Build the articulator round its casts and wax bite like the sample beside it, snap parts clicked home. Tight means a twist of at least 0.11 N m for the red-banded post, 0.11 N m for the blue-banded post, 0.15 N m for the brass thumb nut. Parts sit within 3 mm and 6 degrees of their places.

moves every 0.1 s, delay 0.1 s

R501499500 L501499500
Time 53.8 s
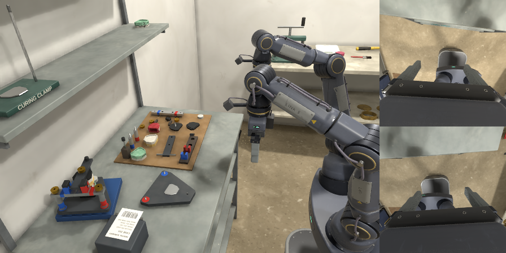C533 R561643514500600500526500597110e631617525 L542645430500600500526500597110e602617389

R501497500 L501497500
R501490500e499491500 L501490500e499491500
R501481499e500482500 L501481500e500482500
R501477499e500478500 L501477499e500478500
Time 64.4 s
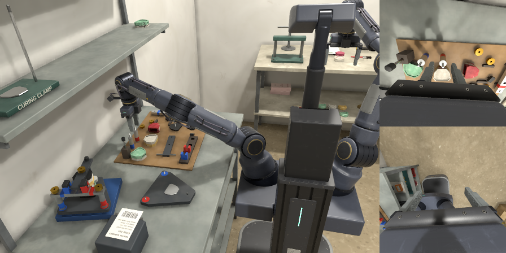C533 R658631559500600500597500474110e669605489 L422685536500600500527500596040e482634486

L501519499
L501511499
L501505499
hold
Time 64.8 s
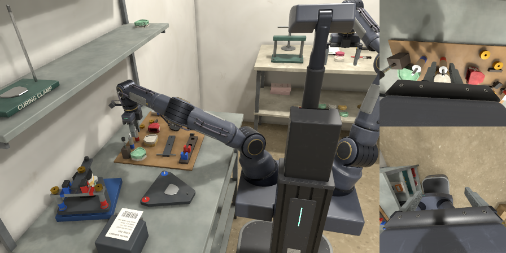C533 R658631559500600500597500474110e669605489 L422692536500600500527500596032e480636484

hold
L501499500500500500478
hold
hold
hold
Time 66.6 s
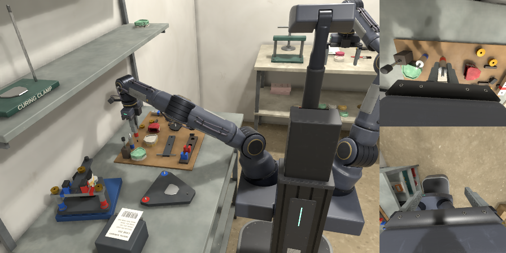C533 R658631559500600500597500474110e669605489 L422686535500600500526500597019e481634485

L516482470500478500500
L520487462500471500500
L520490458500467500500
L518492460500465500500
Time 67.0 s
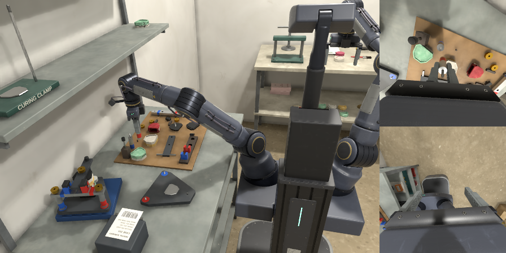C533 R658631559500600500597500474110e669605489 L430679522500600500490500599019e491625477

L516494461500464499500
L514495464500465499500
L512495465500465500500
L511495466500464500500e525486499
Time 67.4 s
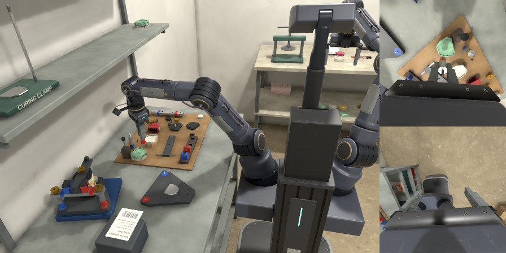C533 R658631559500600500597500474110e669605489 L437677506500600500440500580019e506615473

L511496467500465500500
L510497467500465500500
L510497466500464500500
L508497467500465500500
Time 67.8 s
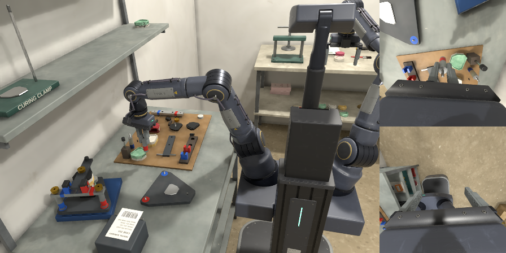C533 R658631559500600500597500474110e669605489 L441676492500600500407500538019e516609474

L508498466500465500500
L507498466500464500500
L506498466500464500500
L505499465500465500500
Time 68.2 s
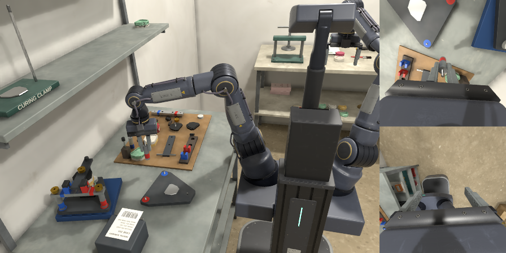C533 R658631559500600500597500474110e669605489 L445675478500600500401500485019e522606478

L505500463500465500500e502500498
L504500463500465500500
L503500460499464500500
L501501458499464500500
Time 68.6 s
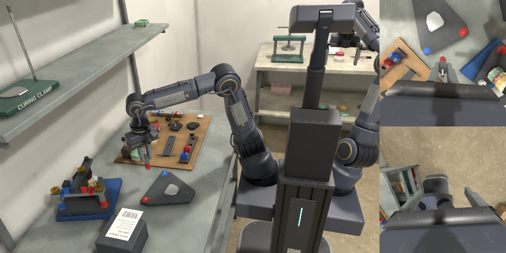C533 R658631559500600500597500474110e669605489 L447676462500600500423500437019e523605478

L499504455500465500500
L497507455500469500500
L495511462500475500500
L495514472499481500500
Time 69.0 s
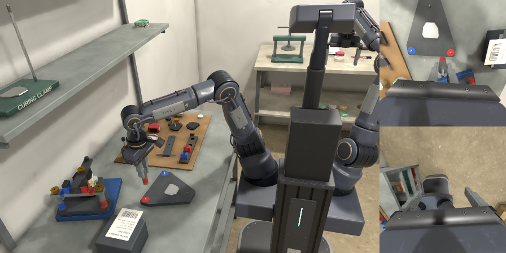C533 R658631559500600500597500474110e669605489 L447678443500600500462500407019e520609470

L497514486499490500500
L500511495
L501507500
L501505500
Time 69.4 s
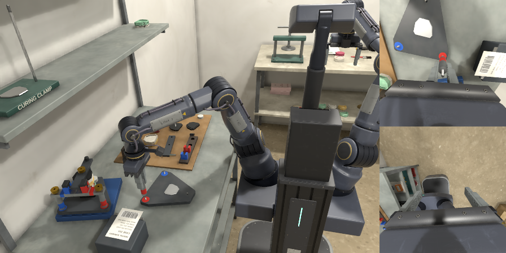C533 R658631559500600500597500474110e669605489 L446684438500600500475500403019e517612465

hold
L500501500
hold
hold
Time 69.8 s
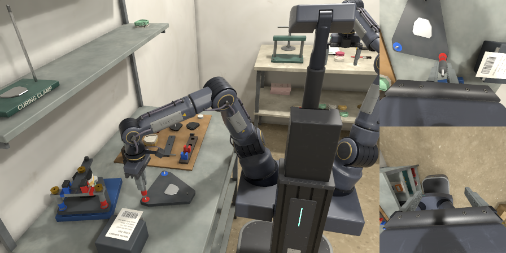C533 R658631559500600500597500474110e669605489 L445685438500600500474500403019e517612465

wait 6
L501500500
L501503500
L501504499
L501505499
L501505500
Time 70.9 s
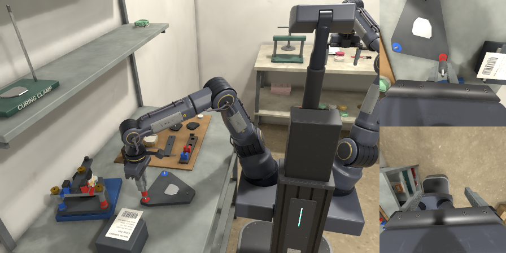C533 R658631559500600500597500474110e669605489 L446686438500600500474500403019e517612465

L501505500
L501505499
L501504499
L501502500
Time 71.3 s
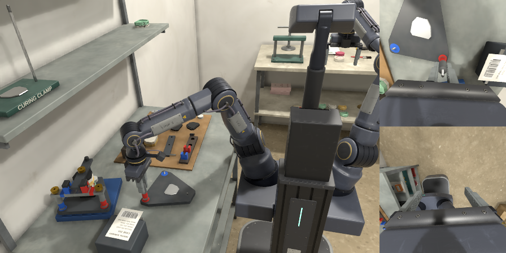C533 R658631559500600500597500474110e669605489 L446689438500600500474500403019e517612464

hold
hold
L501500500500522500500
L501500500500545500500
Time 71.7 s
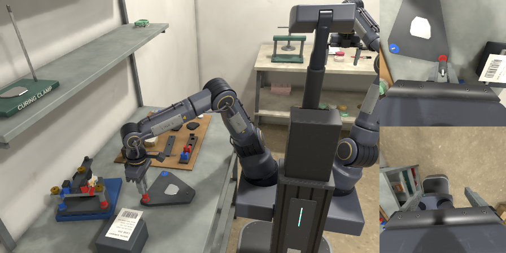C533 R658631559500600500597500474110e669605489 L446689438500600500471500404019e517612464

L501500500500555500500
L501500500501555500500
L501500500501555500500
L501500500500552500500
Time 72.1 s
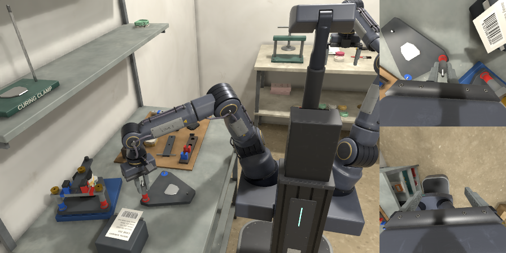C533 R658631559500600500597500474110e669605489 L446689438500600500411500455019e520614457

L501500500500540500500
L501500500501526500500
L501500500501520500500
L501500500500518500500
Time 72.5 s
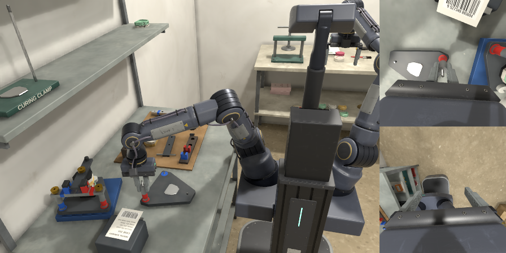C533 R658630559500600500597500474110e669605489 L446689438500600500400500507019e522617452

L501500500500518500500
L501500499501521500500
L502500499500533500500
L502500499500547500500
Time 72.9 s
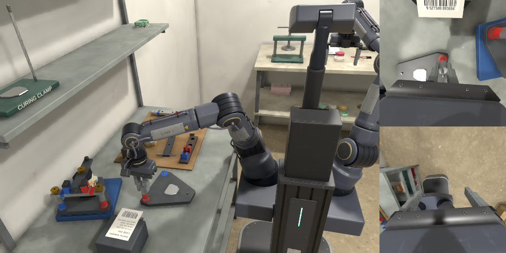C533 R658631559500600500597500474110e669605489 L446689438500600500408500538019e522619449

L502500499500554500500e503516478
L501500499500552500500
L501500499500540500500
L501500499500527500500
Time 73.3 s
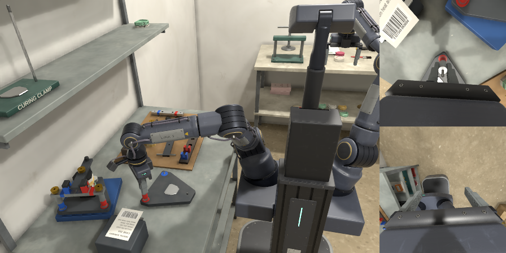C533 R658630559500600500597500474110e669605489 L446689438500600500459500591019e524624441

L501500499500520500500
L501500499500518500500
L501500499500518500500
L501500499500520500500
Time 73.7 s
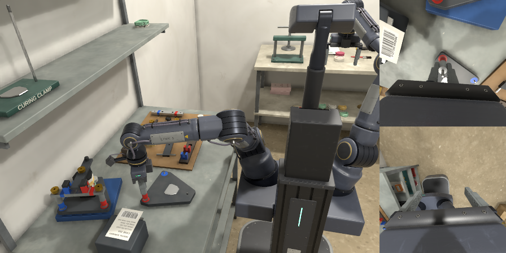C533 R658631559500600500597500474110e669605489 L446689438500600500489500599019e524627438

L501500499500533500500
L501500499500547500500
L501500499500553500500
L501500499500555500500
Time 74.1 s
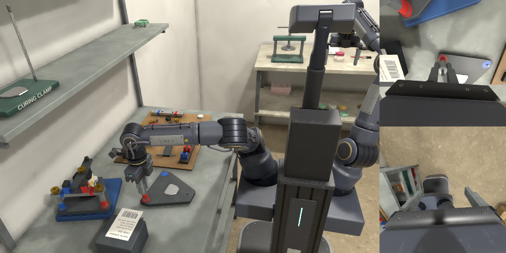C533 R658631559500600500597500474110e669605489 L446689438500600500543500590019e524631435

L501500499500556500500e497519486
L501500499500556500500
L500500499500554500500
L500500499500554500500
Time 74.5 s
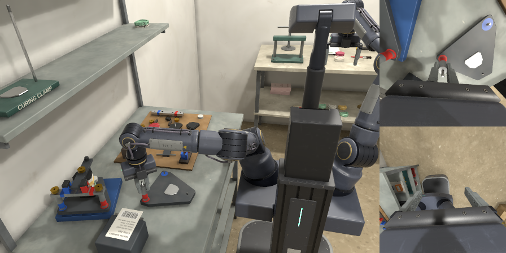C533 R658630559500600500597500474110e669605489 L446689438500600500596500528019e523638430

L500500499500555500500
L500500499500555500500
L500500500500555501500e499506497
L500501500500551501500
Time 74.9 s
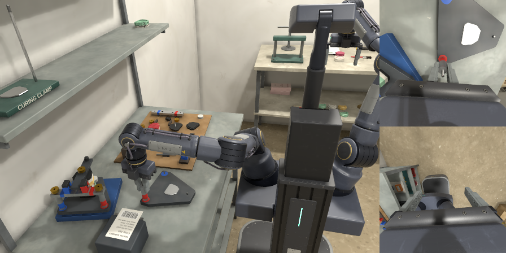C533 R658631559500600500597500474110e669605489 L446689438500600500586500449019e522643427

L500500500500532500500
L500500500500513500500
hold
hold
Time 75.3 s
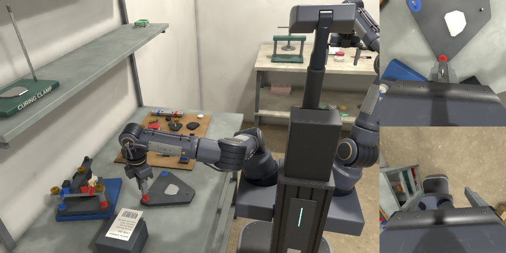C533 R658631559500600500597500474110e669605489 L446689438500600500560500420019e521645426

L500501499500499500510
L500501499500500500507
hold
L500500500
L501499501500496500500
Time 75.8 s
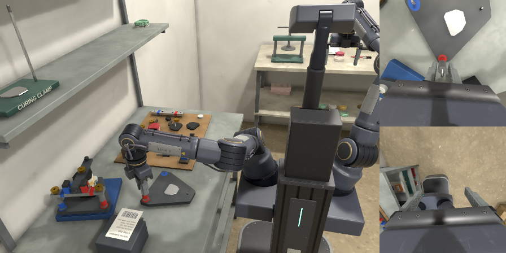C533 R658630559500600500597500474110e669605489 L446690437500600500560500420026e521645426

L501499501500476500500
L501499500500454500500
L501499500500445500500
L501499500500443500500
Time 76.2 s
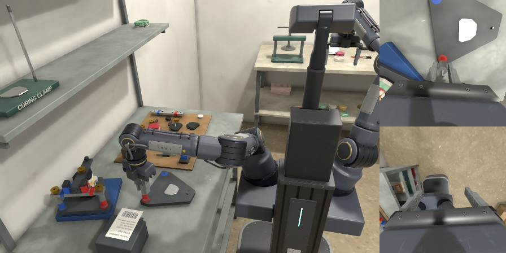C533 R658630559500600500597500474110e669605489 L446690437500600500589500454026e522642427

L500499500500442500500
L500499500500442500500
L501498500500441500500
L501499500500443500500
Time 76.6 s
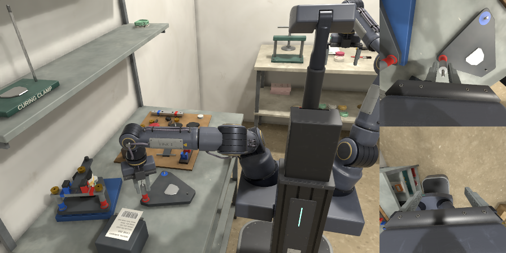C533 R658630559500600500597500474110e669605489 L446690437500600500593500538026e523635432

L501499500500443500500
L501499500500442500500e501485513
L500499500500442500500
L500500500500443500500
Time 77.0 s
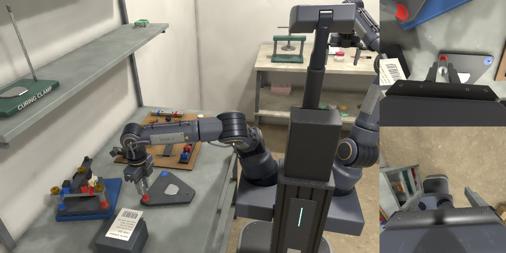C533 R658630559500600500597500474110e669605489 L446689437500600500531500595026e524628437

L500499500500444500500
L501499500500444500500
L501499500500442500500
L501500500500441500500
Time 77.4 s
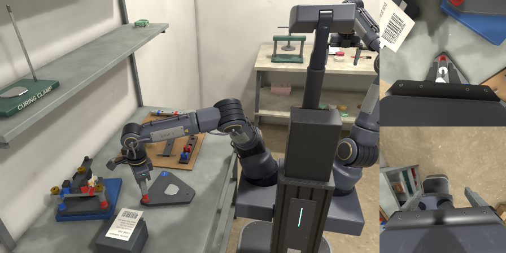C533 R658630559500600500597500474110e669605489 L446689437500600500449500586026e523621445

L500500500500443500500
L500499500500443500500
L500499500500443500500
L501499500500443500500
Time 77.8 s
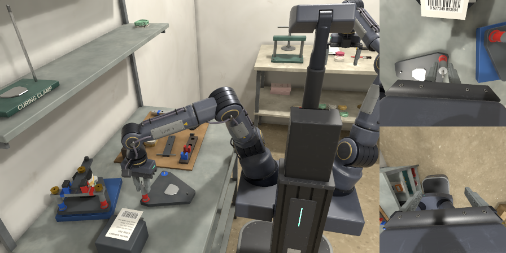C533 R658630559500600500597500474110e669605489 L446689437500600500402500518026e521616454

L501499500500443500500
L500500500500444500500
L500500500500443500500
L501499500500447500500
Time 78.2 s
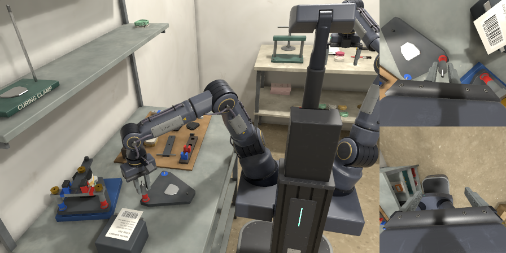C533 R658631559500600500597500474110e669605489 L446689438500600500422500437026e518613462

L501499500500466501500
L500500500500489501500
L501500499500498500500
hold
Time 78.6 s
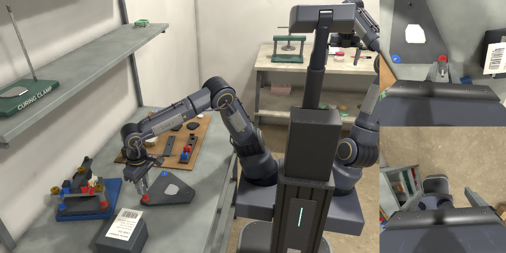C533 R658631559500600500597500474110e669605489 L446689438500600500454500411026e516612466

L501499500500500500487
L500499500
hold
hold
hold
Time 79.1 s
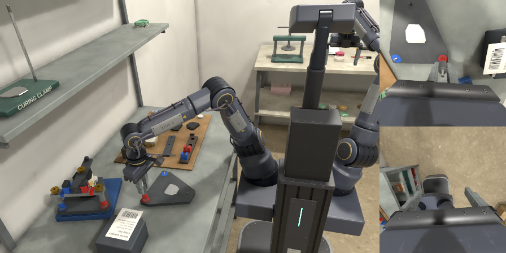C533 R658631559500600500597500474110e669605489 L446689438500600500454500411019e516612466

hold
L501500500500504500492
L501500500500524500500
L501500500500546500500
L501500500500556500500
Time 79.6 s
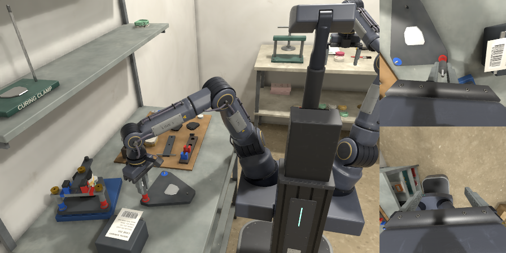C533 R658631559500600500597500474110e669605489 L446689438500600500441500419019e517612465

L501500500500557500500
L501500500500557500500
L501500500500558500500
L501500500500557500500
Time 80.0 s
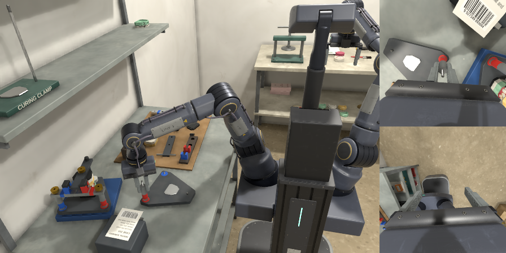C533 R658630559500600500597500474110e669605489 L446689438500600500400500490019e520614457

L501500500500557500500
L501500500500557500500
L501500500500557500500
L501500500500557500500e504515478
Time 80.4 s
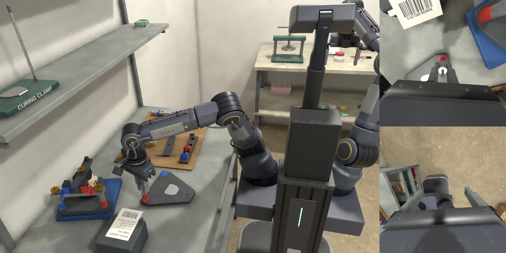C533 R658630559500600500597500474110e669605489 L446689438500600500428500569019e522619449

L501500500500557500500
L501500500500557500500
L501500500500556500500
L501500499500542500500
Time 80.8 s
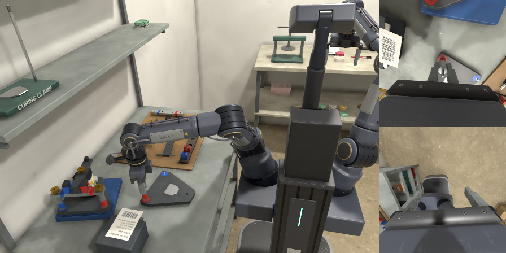C533 R658630559500600500597500474110e669605489 L446689438500600500505500600019e524625440

L501500499500528500500
L501500499500521500500
L501500499500519500500
L501500500500519500500
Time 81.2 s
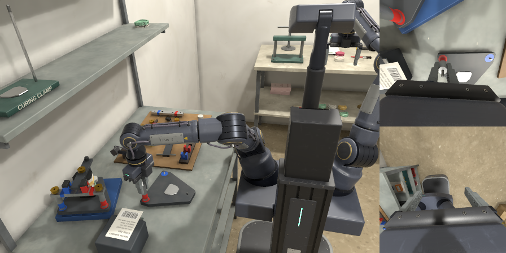C533 R658631559500600500597500474110e669605489 L446689438500600500552500586019e524629437

L501500499500521500500
L501500499501534500500
L501500499500549500500
L501500499500555500500
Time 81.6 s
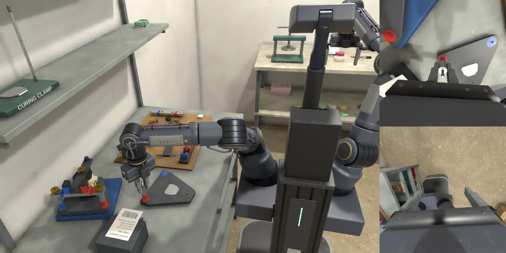C533 R658631559500600500597500474110e669605489 L446689438500600500580500560019e524632434

L501500499501558500500e498519486
L501500499500558500500
L501500499500555500500
L501500499500541500500
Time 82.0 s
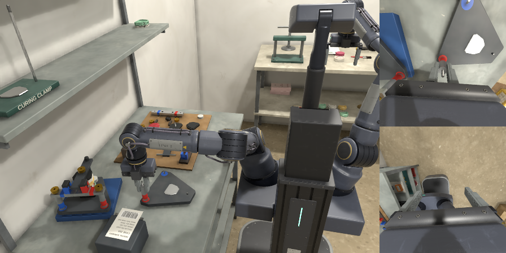C533 R658630559500600500597500474110e669605489 L446689438500600500598500479019e523639429

L501500499500527500500
L501500499500520500500
L501500499500519500500
L501500499500519500500
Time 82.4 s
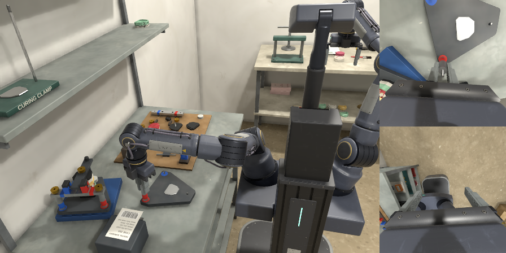C533 R658631559500600500597500474110e669605489 L446689438500600500577500436019e522642427

L501500499500521500500
L501500499500535500500e497512495
L501500499500545500500
L501500499500532500500
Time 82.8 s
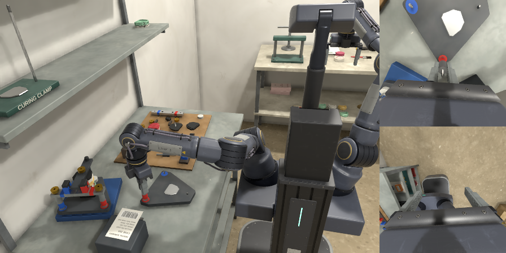C533 R658631559500600500597500474110e669605489 L446689438500600500547500412019e522645425

L501500499500512500500
hold
hold
L501499500500500500500
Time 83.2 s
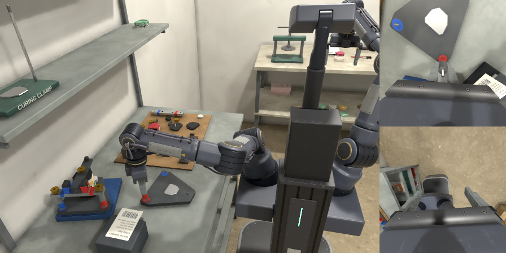C533 R658631559500600500597500474110e669605489 L446689438500600500519500402019e521647425

hold
hold
hold
L501499500500500500500
hold
hold
hold
L501499500500500500510
L501499500500500500507
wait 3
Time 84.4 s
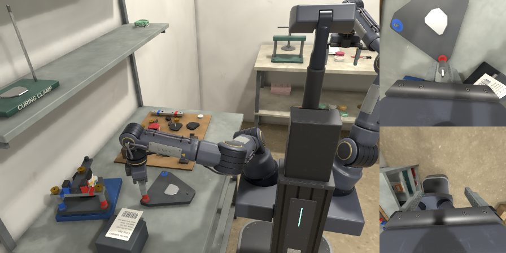C533 R658630559500600500597500474110e669605489 L446689438500600500519500402026e521647425

L500500500500485500500
L500500500500462500500
L500500500500448500500
L501500500500446500500
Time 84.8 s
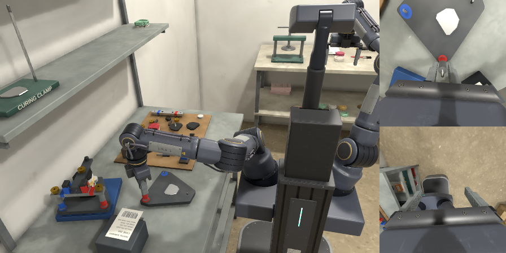C533 R658630559500600500597500474110e669605489 L446690438500600500554500416026e522645426

L500499500500446500500e503489506
L500499500500444500500
L500499500500444500500
L501499500500445500500
